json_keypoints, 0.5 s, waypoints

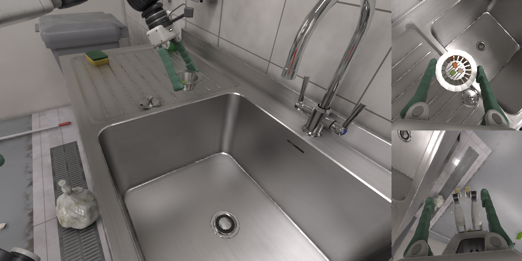R 430 49 1065, 0 0 -100, 0 -100 0, 124. L 548 597 975, 50 -6 -86, -12 -99 0, 103. Camera 725 0 1276, -17 75 -63, 97 26 4
{"right": {"points": [430.3, 49.2, 1185.3, 430.4, 121.1, 1065.2, 430.4, -22.9, 1065.3]}, "left": {"points": [488.4, 605.0, 1078.5, 540.9, 536.1, 975.0, 555.8, 658.7, 974.6]}}

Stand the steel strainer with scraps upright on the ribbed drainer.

{"right": {"points": [430.8, 48.4, 1185.1, 430.8, 120.3, 1065.1, 430.8, -23.7, 1065.1]}, "left": {"points": [431.5, 670.9, 1070.2, 484.6, 610.5, 966.0, 497.1, 717.8, 966.2]}}
